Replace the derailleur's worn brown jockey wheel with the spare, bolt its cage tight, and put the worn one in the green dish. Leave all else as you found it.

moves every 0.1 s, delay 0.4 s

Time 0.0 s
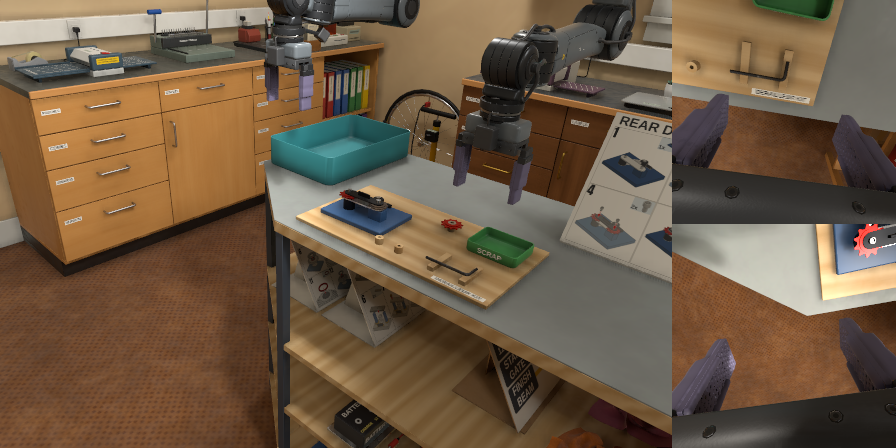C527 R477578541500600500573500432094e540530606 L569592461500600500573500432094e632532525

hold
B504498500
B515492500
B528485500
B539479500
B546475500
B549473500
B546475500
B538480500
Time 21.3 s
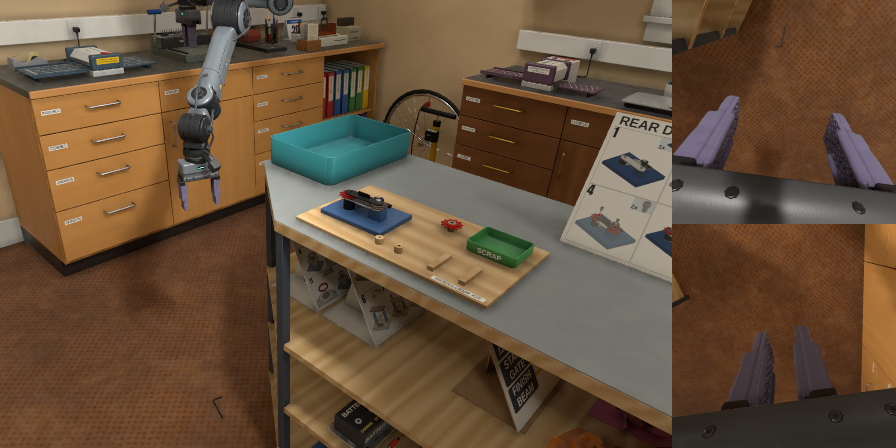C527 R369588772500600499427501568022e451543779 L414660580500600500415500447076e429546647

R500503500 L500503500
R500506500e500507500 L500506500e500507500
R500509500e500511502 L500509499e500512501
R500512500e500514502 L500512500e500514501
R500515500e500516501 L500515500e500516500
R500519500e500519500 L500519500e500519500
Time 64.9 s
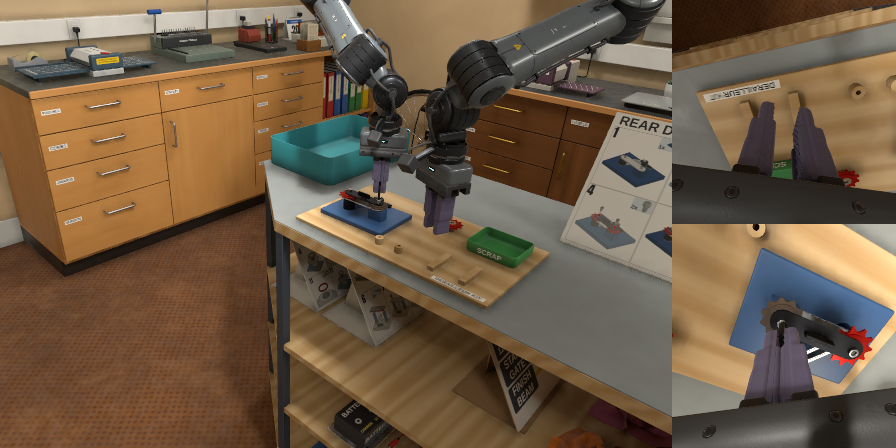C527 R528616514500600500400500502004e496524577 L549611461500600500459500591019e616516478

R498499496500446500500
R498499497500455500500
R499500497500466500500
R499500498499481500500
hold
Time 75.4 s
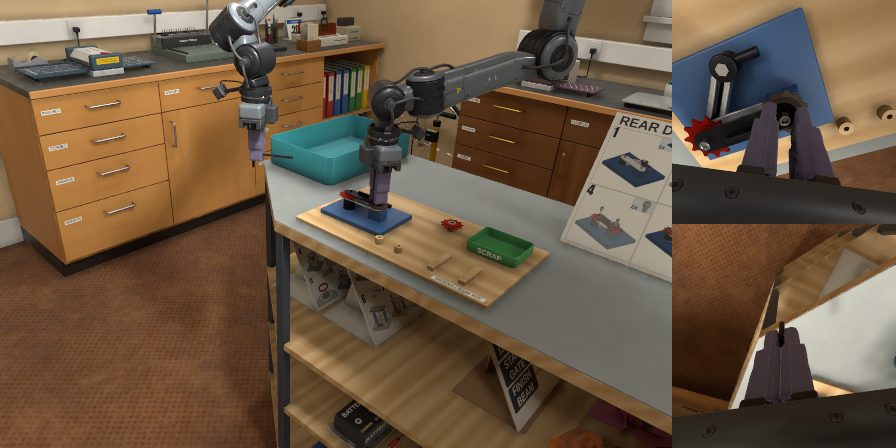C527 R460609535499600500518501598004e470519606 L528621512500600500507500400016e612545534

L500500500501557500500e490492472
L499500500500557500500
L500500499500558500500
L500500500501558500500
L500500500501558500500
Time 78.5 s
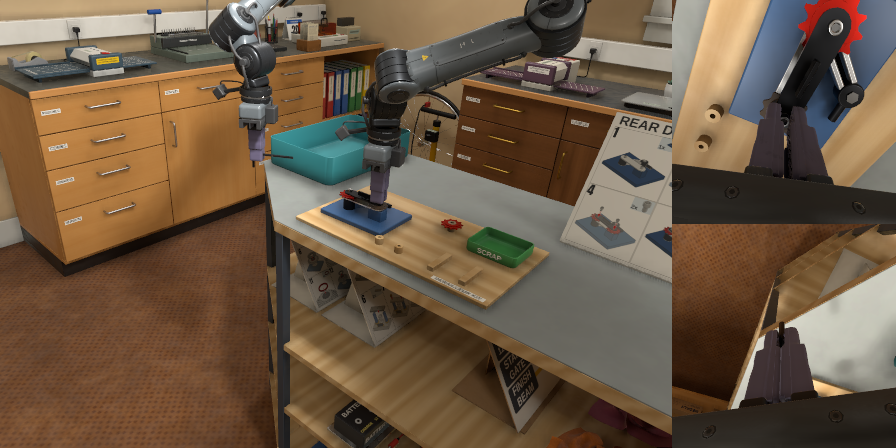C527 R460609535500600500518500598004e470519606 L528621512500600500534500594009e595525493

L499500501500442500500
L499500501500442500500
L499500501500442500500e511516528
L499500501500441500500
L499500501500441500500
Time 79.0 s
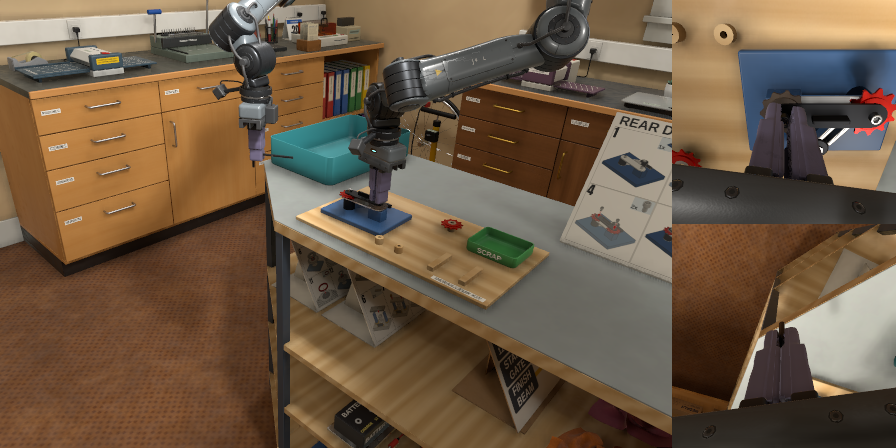C527 R460609535500600500518501598004e470519606 L528621512500600500423500563008e602535505

L499500501500442500500
L498500501500442500500
L498500501500442501500
L498500501500442501500
L498500501500442501500
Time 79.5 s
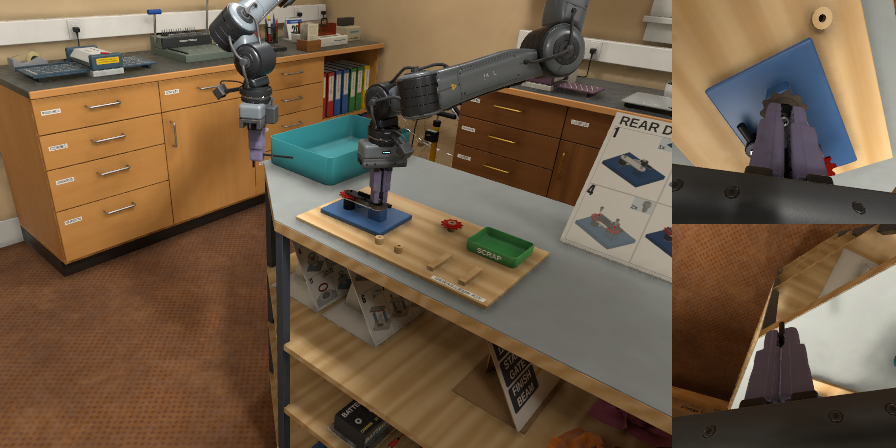C527 R460609535500600500518501598004e470519606 L528621512500600500405500468008e607541518

L498500500500442501500
L498500500501442501500
L498500500501442501500
L498500500500442500500
L498500500500442500500
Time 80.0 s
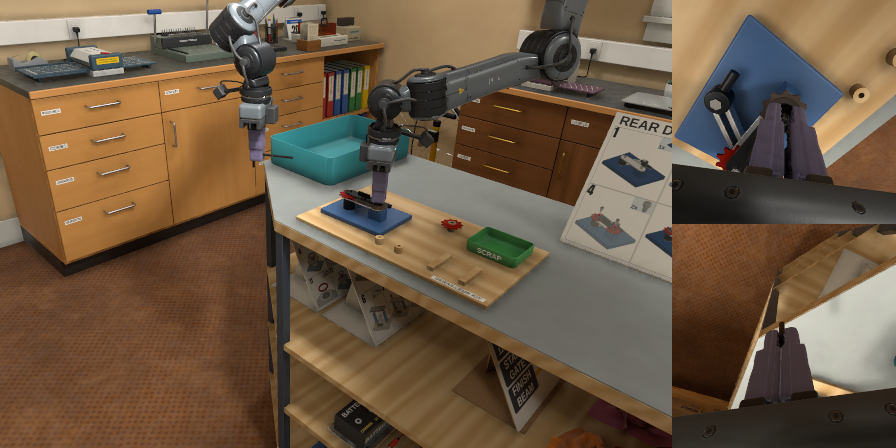C527 R460609535500600500518500598004e470519606 L528621512500600499487500401008e612545531

L498500500500442501500
L498500500500442501500
L499500500500442500500
L499500500499442500500
L499500500499446500500
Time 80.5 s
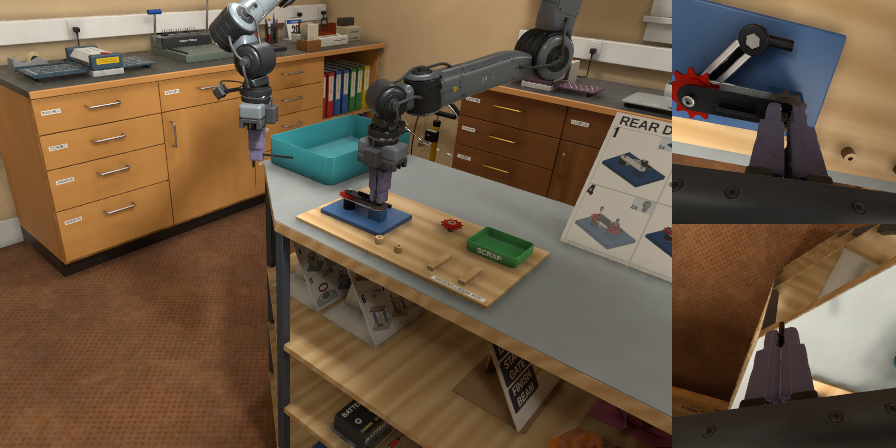C527 R460609535499600500518500598004e470519606 L528621512501600500584500446008e612546539

L499500500500453500510
L499500500500470501507
L499500500500486501500
hold
hold
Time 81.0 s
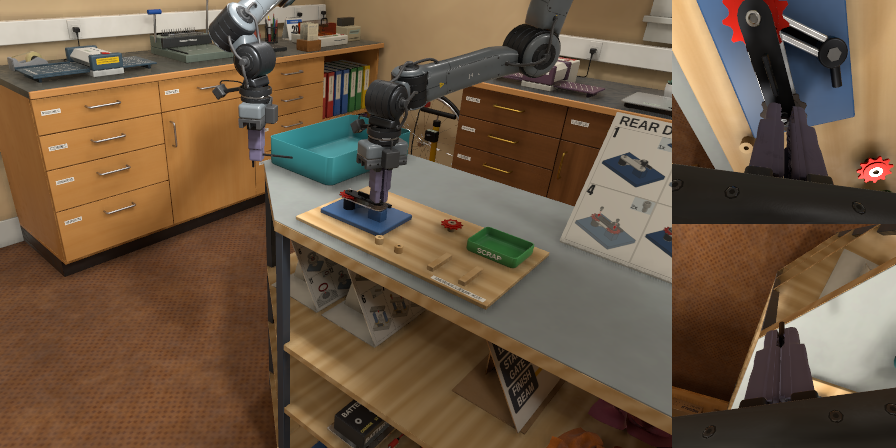C527 R460609535499600500518501598004e470519606 L528621512500600500588500548008e607545545

hold
hold
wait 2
L500500500500520500500
L500500500500541500500
L501500499499552500500
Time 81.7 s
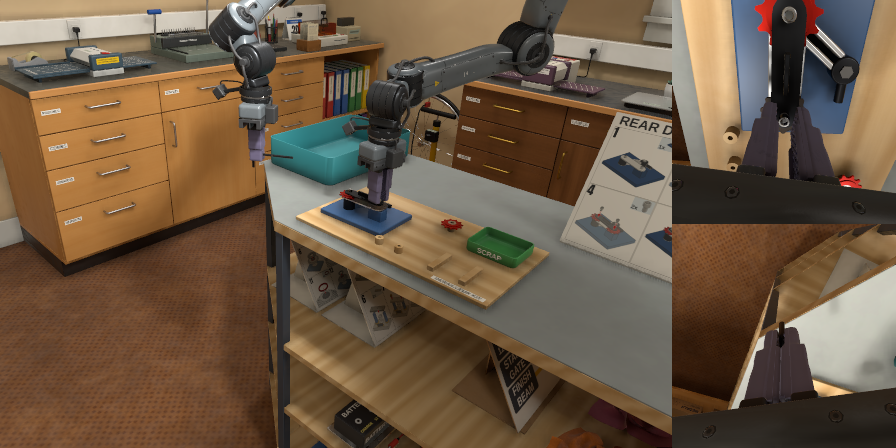C527 R460609535499600500518501598004e470519606 L528621512500600500576500565015e604544548

L500500500500556500500
L500500500500558500500
L500500500500558500500
L500500500501558500500
L500500500501558500500
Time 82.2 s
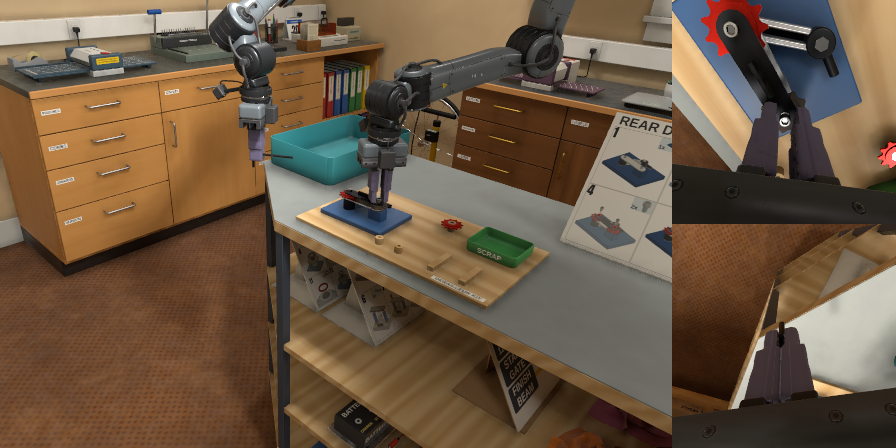C527 R460609535500600500518501598004e470519606 L528621512500600500600500507015e608545544

L500500500500558500500
L500500500500558500500
L499500500501557500500
L500500500501557500500
L500500500500558500500
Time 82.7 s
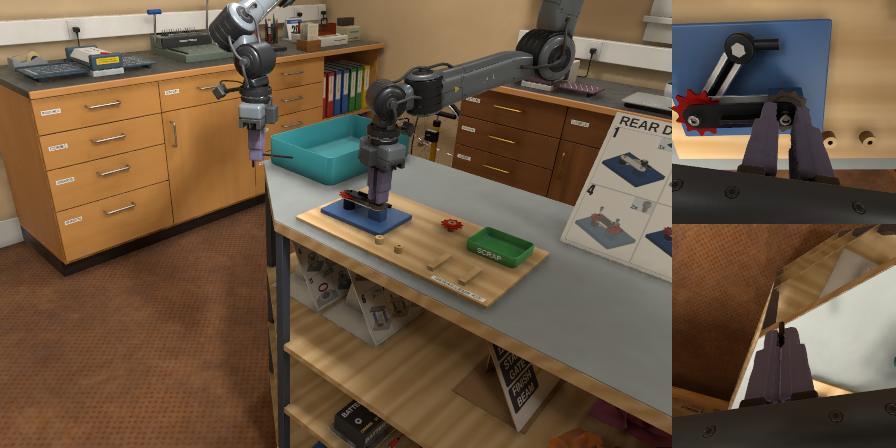C527 R460609535499600500518501598004e470519606 L528621512500600499540499408015e612546536

L500500500500558500500
L500500500501558500500
L500500500501558500500
L500500500500558500500
L500500500500558500500
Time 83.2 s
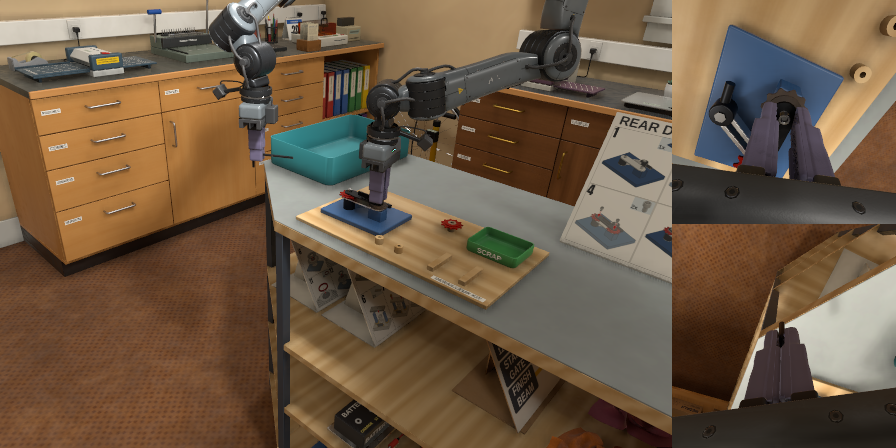C527 R460609535499600500518501598004e470519606 L528621512500600499435499424015e611544527

L500500500501557500500
L500500500501557500500
L500500500500558500500
L500500500500558500500
L500500500500558500500
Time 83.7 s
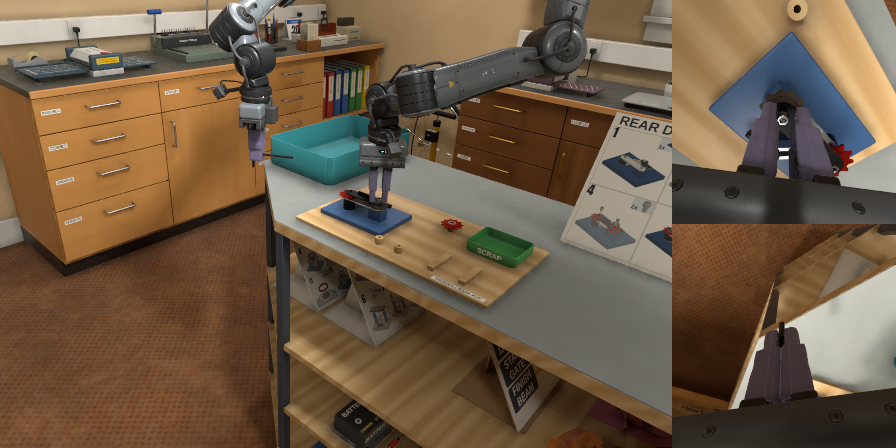C527 R460609535499600500518501598004e470519606 L528621512500600500403500526015e605539512

L500499500500558500500
L499499500500557500500e489485484
L499500500500557500500
L500500500500558500500
L500500499500558500500
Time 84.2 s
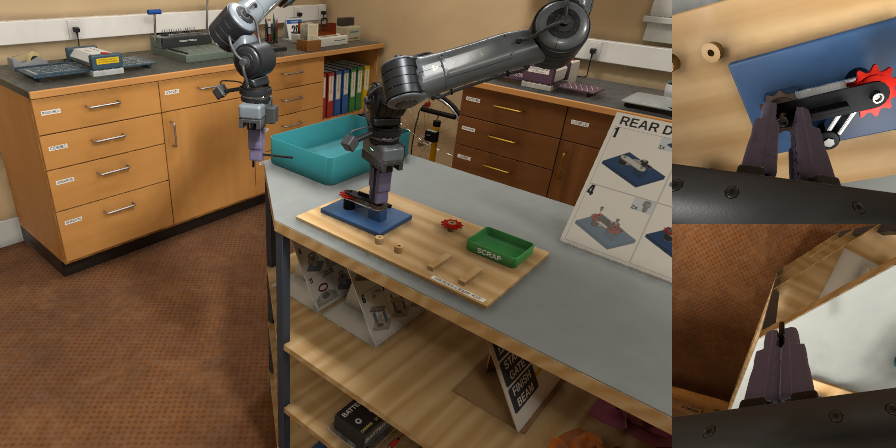C527 R460609535499600500518501598004e470519606 L528621512500600500471500596015e600531500

L500500500500554499500e489487490
L500500501500547499492
L500500501501530500500
L499499499501514500500
L500499500500505500500
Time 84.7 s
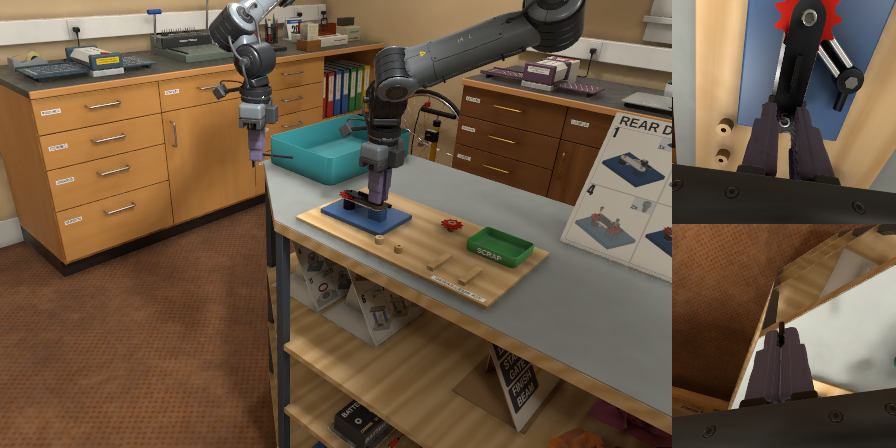C527 R460609535499600500518501598004e470519606 L528621512500600500572501569015e594522491

L500500501
hold
hold
hold
hold
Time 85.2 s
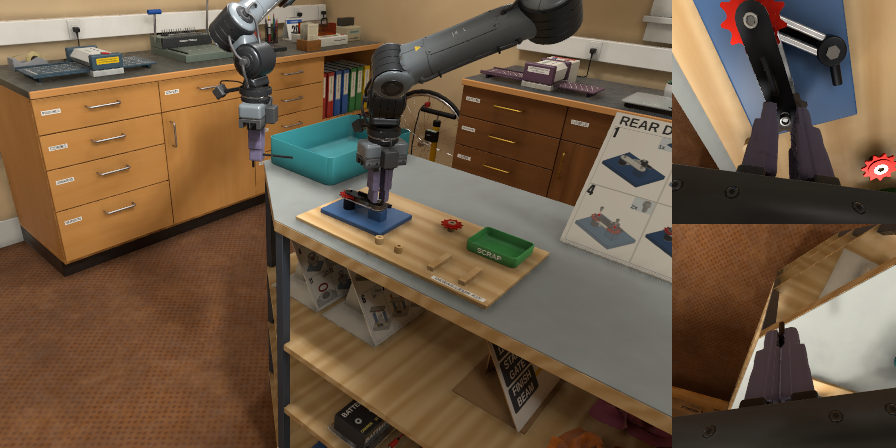C527 R460609535499600500518501598004e470519606 L528621512500600500593500536015e591519489

hold
L499500500500478500495
L499500500500456500495
L499500500500446500500
L499500500500443500500e513517514
L499500500500442500500
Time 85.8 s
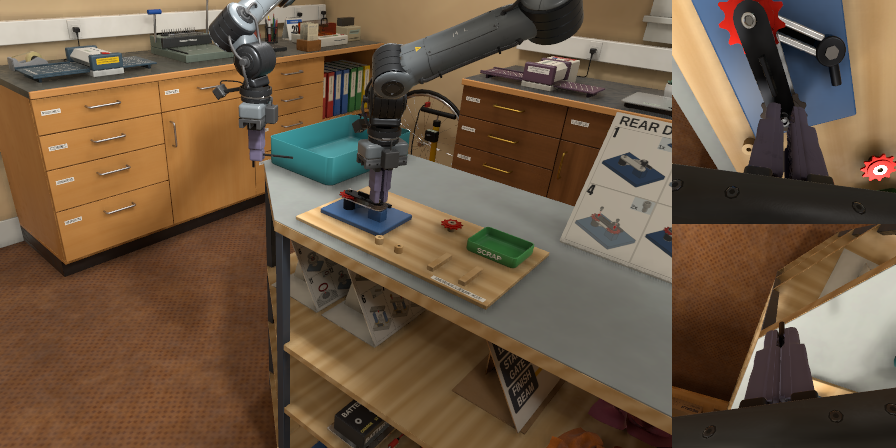C527 R460609535499600500518501598004e470519606 L528621512500600500592500540009e592520489

L499500500500441500500
L499500500500441501500
L499500501500442501500
L499500501500442500500e512516522
L499500501500442500500
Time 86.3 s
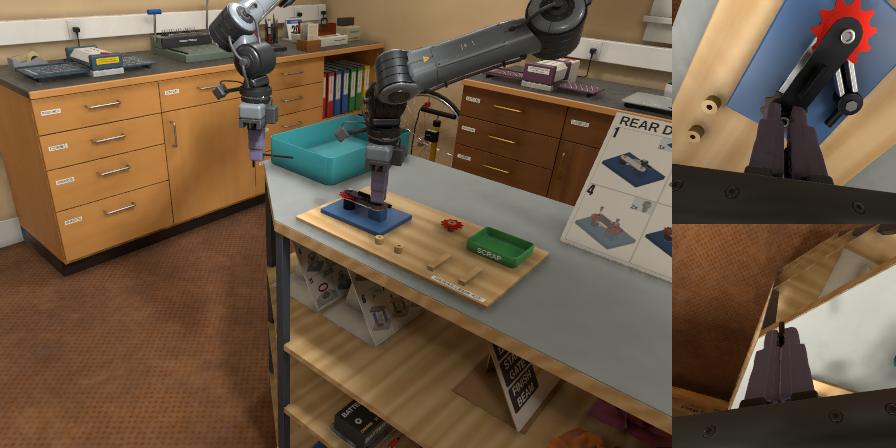C527 R460609535500600500518501598004e470519606 L528621512500600500521500598009e596527495

L499500501500442500500
L499500501501442500500
L499500501501442501500e511515530
L499500501500442501500
L499500501500442500500
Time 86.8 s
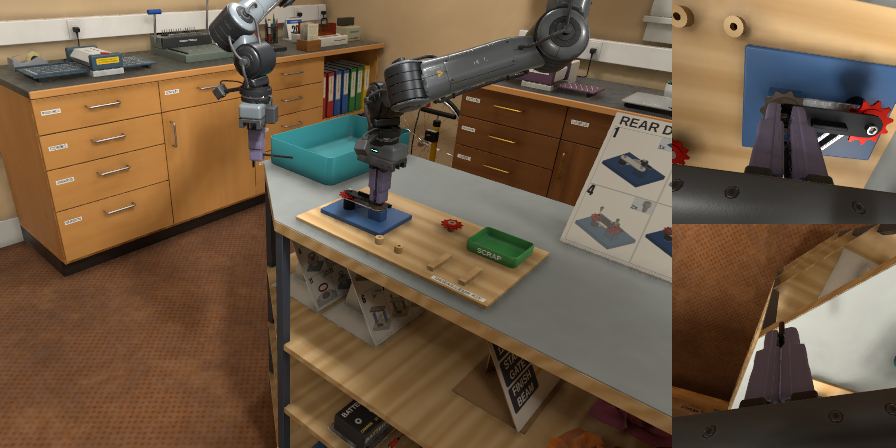C527 R460609535500600500518501598004e470519606 L528621512500600500421500561009e603535506

L498500501500442500500
L498500501500441500500
L498500501501441501500
L498500501501442501500
L498500501500442501500
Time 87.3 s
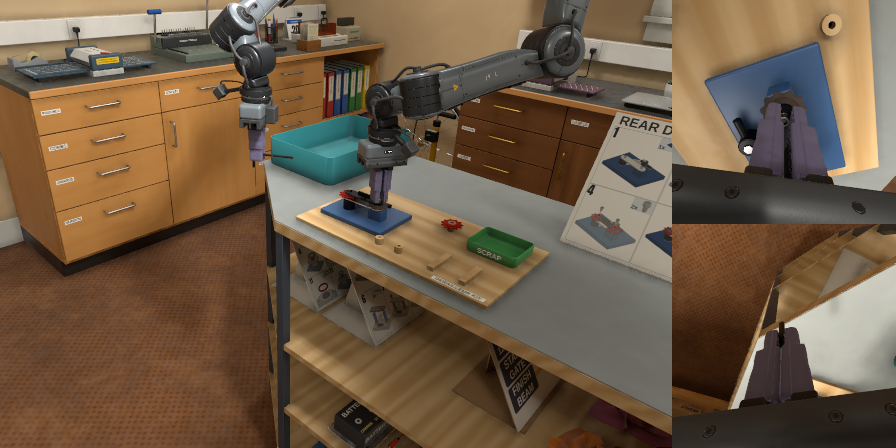C527 R460609535500600500518500598004e470519606 L528621512500600500410500456009e608542521

L498500500500442500500
L498500500500442500500
L498500500500442501500
L498500500500442501500
L498500500500442501500
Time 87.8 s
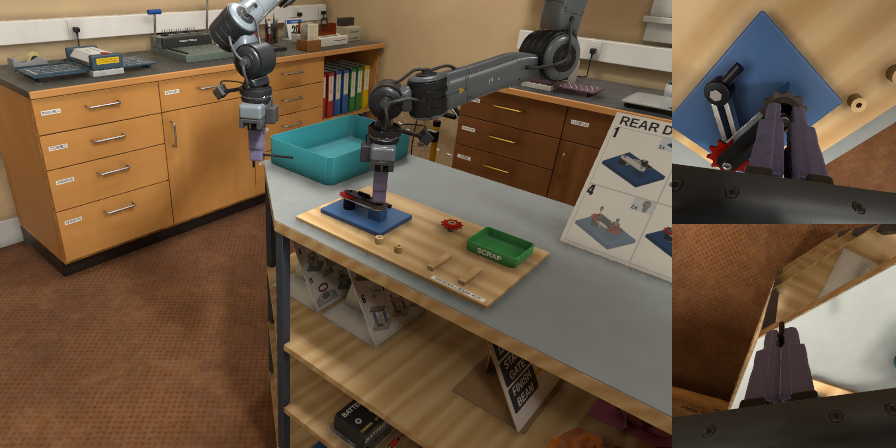C527 R460609535500600500518500598004e470519606 L528621512500600500513500401009e612545535

L498500500500442501500
L498500500500442500500
L499500500500442500500
L499500500499444500500
L499499500499451500500
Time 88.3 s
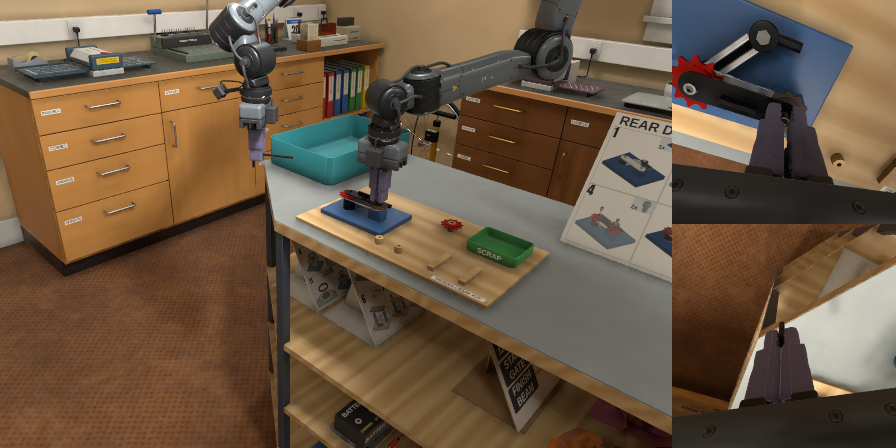C527 R460609535499600500518500598004e470519606 L528621512500600500591500458009e611546541

L499498500499471500500
L500498500
hold
L500499500
hold
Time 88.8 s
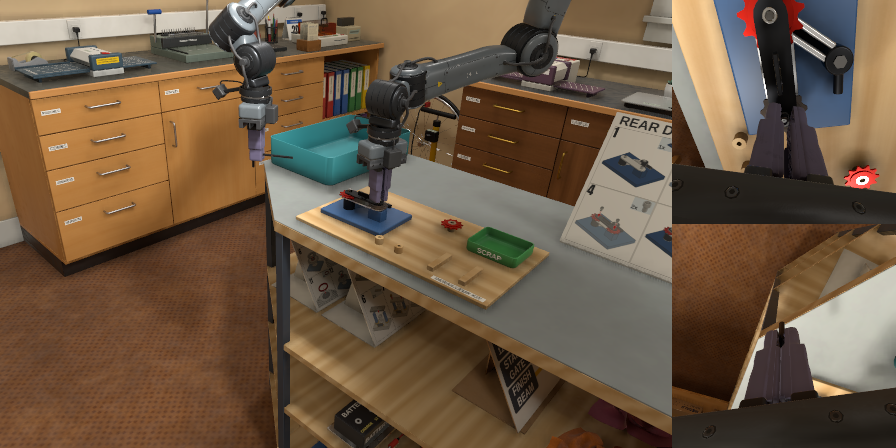C527 R460609535499600500518501598004e470519606 L528621512500600501581500559009e605545547

hold
L500497500
L500494499500501500500
L501490496500509500500
L502487492500520500500
L504491484501530500500
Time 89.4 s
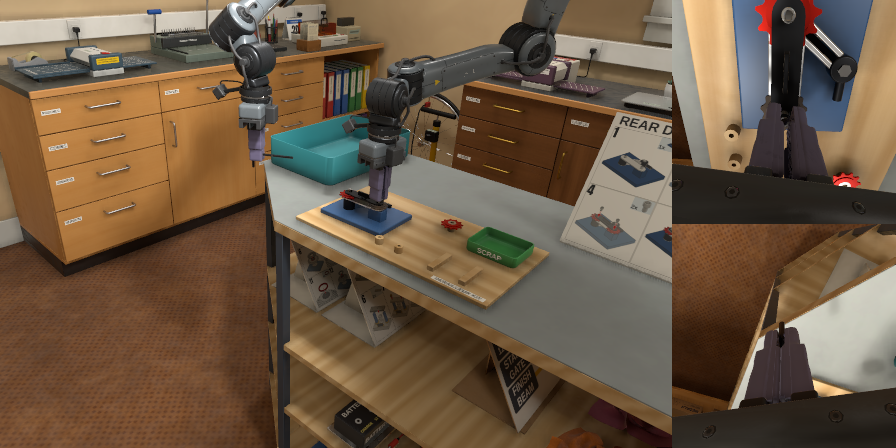C527 R460609535499600500518501598004e470519606 L528620512500600500576500565009e605544547

L507497477501538500500
L508500475500542500500
L508500475500542500500
L508500474500542500500
L508500473500543500500
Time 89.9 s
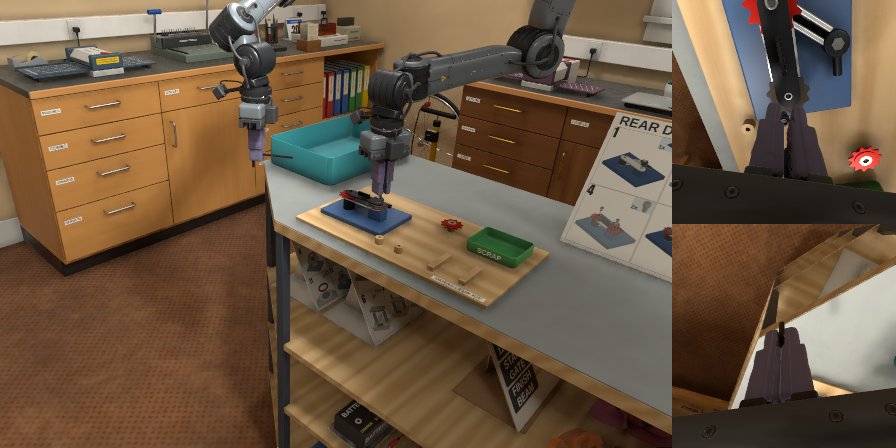C527 R460609535499600500518501598004e470519606 L529615507500600500594500534009e609545542

L508501474500543500500
L508501475500542501500
L507503478500542501500
L506508481500543500500
L504514487500542500500
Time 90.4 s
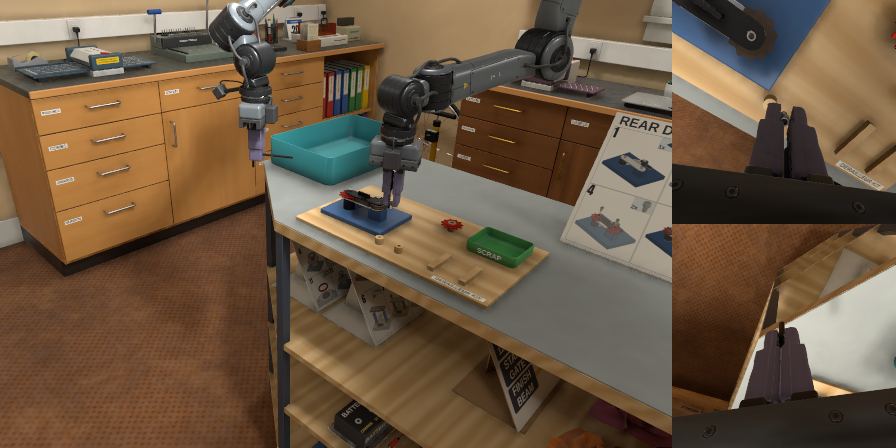C527 R460609535499600500518501598004e470519606 L533615494500600500592500461009e611545537

L502518494500539500500
L501517499500530500500
L500512499500520500500
L499506500500510500500
hold
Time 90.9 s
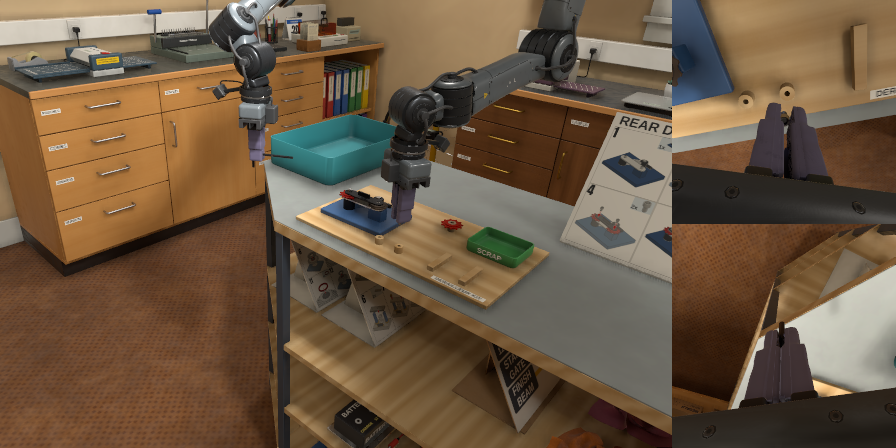C527 R460609535499600499518501598004e470519606 L537619482500600500534500406009e611545530

hold
L500500500500500500500
L500501500
L501507500
L501513500
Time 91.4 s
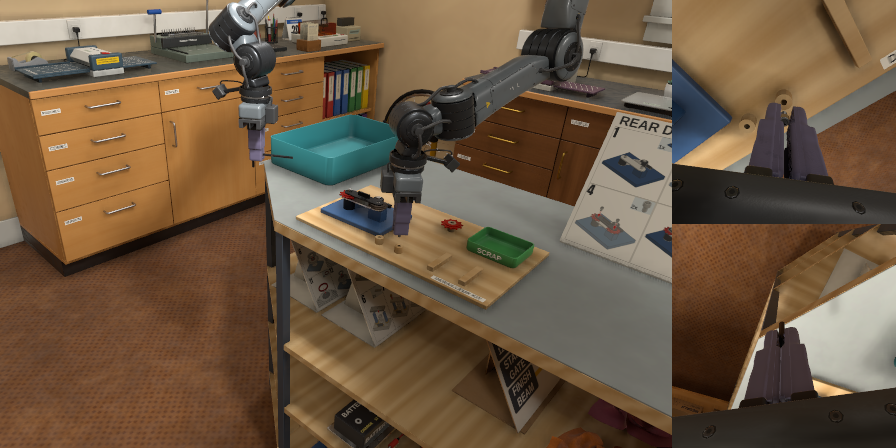C527 R460609535499600500518501598004e470519606 L537624482500600500501500400009e611544525

L501512500
L500507500
L499504500
L499505500
L500506500
L500505500
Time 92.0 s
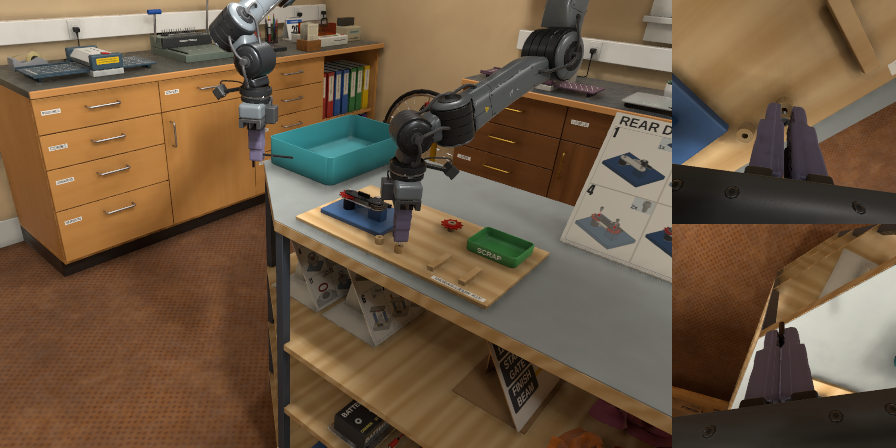C527 R460609535499600500518501598004e470519606 L537629482500600500501500400009e610543523

L500503500
L500501500
hold
hold
hold
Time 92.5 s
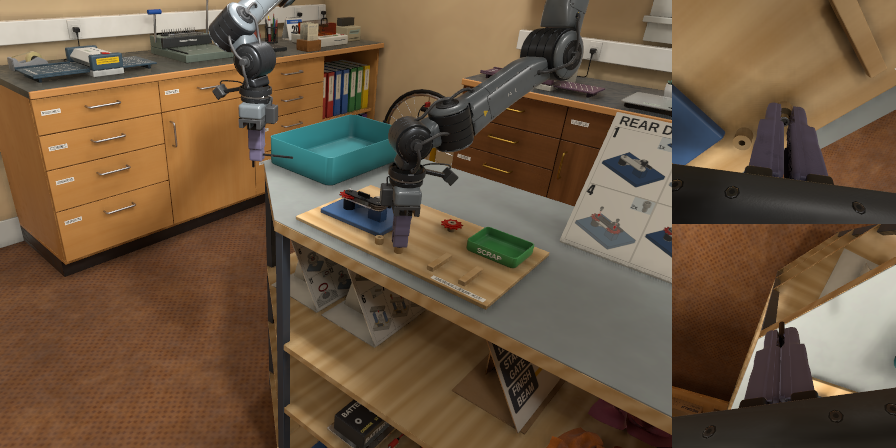C527 R460609535499600500518501598004e470519606 L537632482500600500501500400009e609543522

R505500499500509499500 L500500500500500500510
R512500498500520499500 L500499500500500500507
R519500497500529500500 L500496500
R523500496501536500500 L500492500500502500500
R524500496500540500500 L500485501500511500500
R524500495500542500500 L501479500500521500500
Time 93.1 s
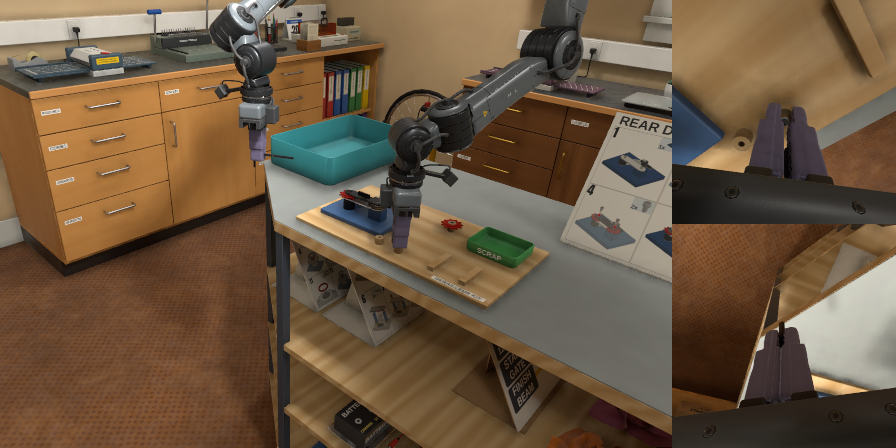C527 R461609535500600500528500596004e470520606 L537632482500600500501500400009e609543522

R525501496500542500500 L502475497500532500500
R525500495500542500500 L503474494500540500500
R525500495500542500500 L504479491500544500500
R525500496500542500500 L506486489501545500500
R525500496500542500500 L507491487501544499500e498491476
